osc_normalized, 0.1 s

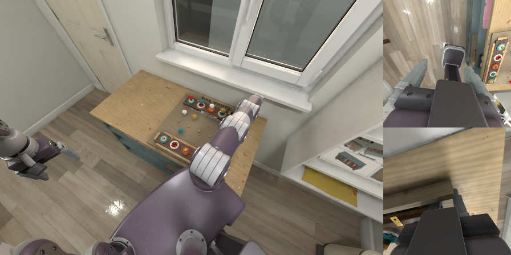R 173 -751 34, 2 -7 -100, -97 -23 0, 29. L 414 176 395, 0 0 -100, 0 -100 0, 94. Base. Head -43 57. Camera -8 -50 884, 40 -36 -84, -68 -73 0

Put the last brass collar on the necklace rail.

[0.003, 0.001, -0.003, 0.000, 0.000, 0.000, 0.77, 0.000, 0.000, 0.000, 0.000, 0.000, 0.000, -1.00, 0.000, 0.000, 0.000, 0.000, 0.000]
